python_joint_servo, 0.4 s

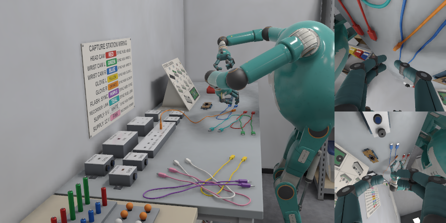R joints 60 88 -56 90 -37 78 18, 415 -309 1002, -12 74 -67, -97 7 25, 25, tips 0 -22 129, 12 20 130, -12 21 130. L joints 63 40 -64 97 -71 64 49, 338 -33 857, -41 -62 -67, 91 -22 -36, 16, tips 0 17 146, 12 -16 147, -12 -16 147. Torso joints 478. Base. Camera 189 1883 1275, 26 -94 -24, -97 -26 -3
right.servo_j([1.050, 1.541, -0.984, 1.575, -0.639, 1.369, 0.314])
right.gripper.move(0.025)
right.move_thumb(0.000, -0.022, 0.129)
right.move_index(0.012, 0.020, 0.130)
right.move_middle(-0.012, 0.021, 0.130)
left.servo_j([1.098, 0.694, -1.122, 1.686, -1.237, 1.117, 0.863])
left.gripper.move(0.016)
left.move_thumb(0.000, 0.017, 0.146)
left.move_index(0.012, -0.016, 0.147)
left.move_middle(-0.012, -0.016, 0.147)
torso.move(0.478)
base.move(0.000, 0.000, 0.000)

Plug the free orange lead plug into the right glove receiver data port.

right.move_thumb(0.000, -0.023, 0.129)
left.servo_j([1.096, 0.689, -1.125, 1.681, -1.243, 1.112, 0.860])
left.move_thumb(0.000, 0.018, 0.146)
